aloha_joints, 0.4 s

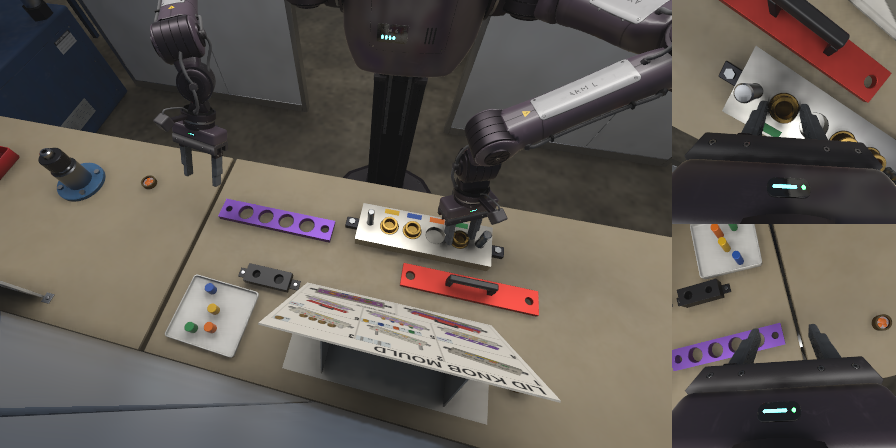R joints 99 103 -101 127 -65 -21 -57, 423 -432 143, 49 -12 -86, -24 -97 0, 69. L joints 103 39 -123 118 -66 -19 9, 442 183 45, 27 11 -96, 39 -92 0, 47. Torso joints 755. Base. Camera 825 -18 767, -45 -12 -88, -17 98 -4
[1.798, 0.680, -2.152, 2.061, -1.150, -0.335, 0.157, 0.43, 1.733, 1.799, -1.758, 2.224, -1.132, -0.363, -0.987, 0.63, 0.755, 0.000, 0.000, 0.000]

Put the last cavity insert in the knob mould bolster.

[1.885, 0.727, -2.103, 2.115, -1.220, -0.265, 0.137, 0.41, 1.734, 1.800, -1.757, 2.225, -1.132, -0.363, -0.987, 0.63, 0.755, 0.000, 0.000, 0.000]
